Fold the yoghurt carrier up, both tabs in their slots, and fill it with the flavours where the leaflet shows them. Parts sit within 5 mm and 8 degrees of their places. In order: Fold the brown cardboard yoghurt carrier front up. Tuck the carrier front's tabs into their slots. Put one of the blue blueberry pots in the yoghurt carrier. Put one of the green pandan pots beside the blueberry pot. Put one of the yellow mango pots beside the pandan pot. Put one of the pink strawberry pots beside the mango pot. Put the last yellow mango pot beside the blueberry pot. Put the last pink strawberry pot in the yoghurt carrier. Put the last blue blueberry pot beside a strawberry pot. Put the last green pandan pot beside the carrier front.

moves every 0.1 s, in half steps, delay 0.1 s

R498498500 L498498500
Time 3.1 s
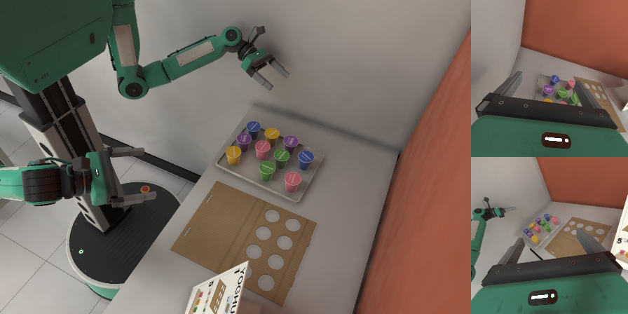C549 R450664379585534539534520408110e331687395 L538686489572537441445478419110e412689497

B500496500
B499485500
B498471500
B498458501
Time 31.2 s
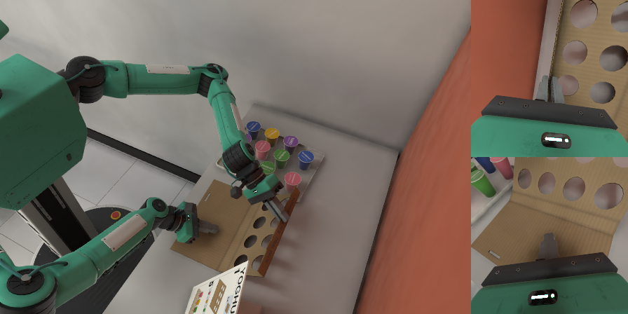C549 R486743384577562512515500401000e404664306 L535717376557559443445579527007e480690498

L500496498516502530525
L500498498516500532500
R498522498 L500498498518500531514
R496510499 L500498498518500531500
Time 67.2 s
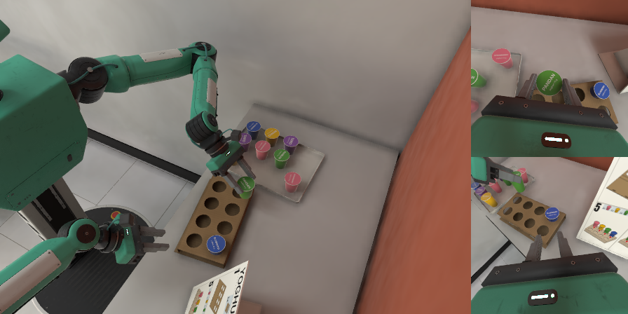C549 R455709358572564527535500406032e363651270 L509714402557568454438500421053e470683520

L463496454500534498500
L463498452500534500500
L463500452500534500500
L463500454500534500500
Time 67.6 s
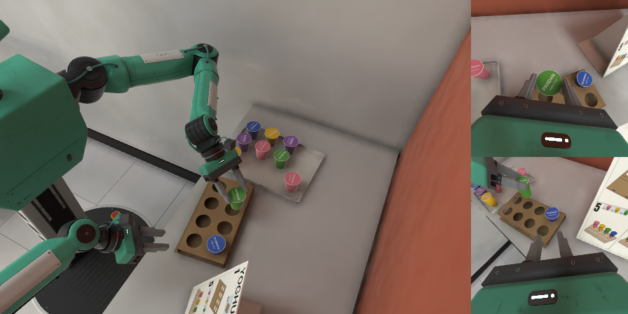C549 R455709358572564527535500406032e363651270 L501714392544568441420500440053e472683517

L464506458500528500500
L469514461500518500500
L476516468500508500500
L482512479
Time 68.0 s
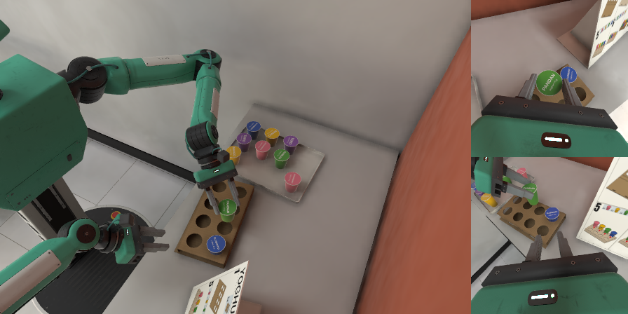C549 R455709358572564527535500406032e363651270 L495715384532568434410500456053e474686512

L490506492
hold
hold
L498498500500502500500
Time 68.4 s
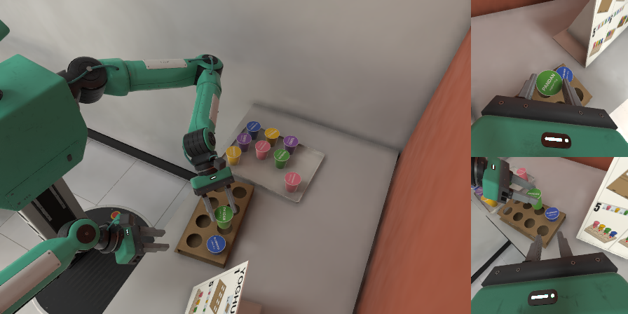C549 R455709358572564527535500406032e363651270 L493718380531568434409500458053e475688509

hold
hold
L496504501
L496512501
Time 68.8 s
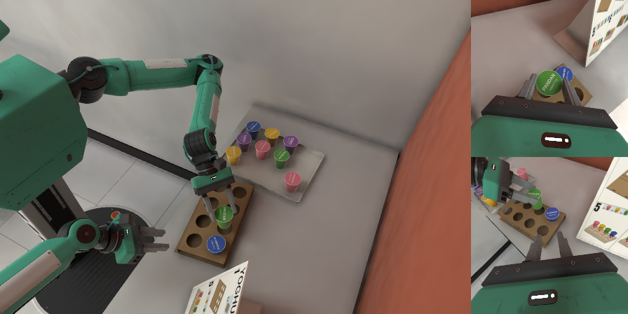C549 R455709358572564527535500406032e363651270 L493718380530568433409500458053e475688509

L498524500
L498534500e498508498
L498542500
L498540500
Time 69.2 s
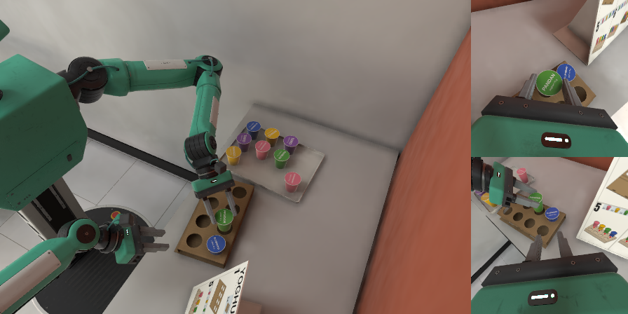C549 R455709358572564527535500406032e363651270 L493723380530568434409500458053e474689510

L496536501
L496530501500500500510
L498520500500500500507
L498508500
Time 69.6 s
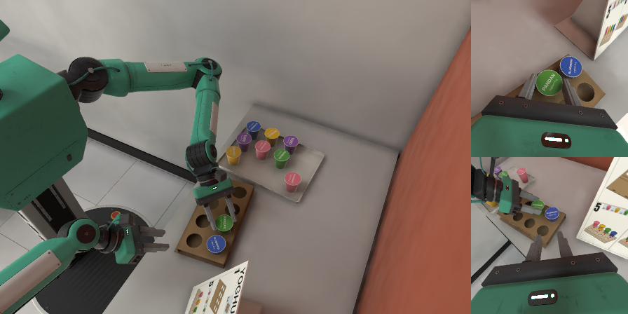C549 R455709358572564527535500406032e363651270 L493731380530568433409499458053e473692510

L498502500
hold
hold
hold
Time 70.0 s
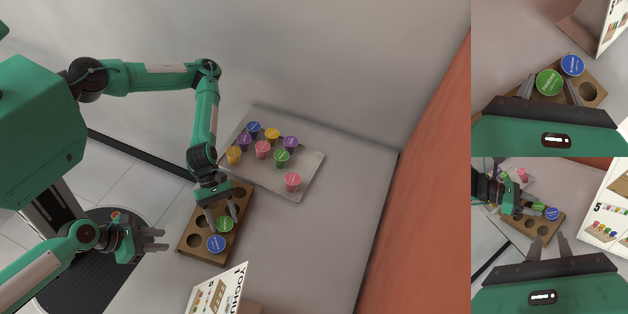C549 R455709358572564527535500406032e363651270 L493733380530568433409499458060e473693510

hold
hold
L496488503
L495476505
L490460514
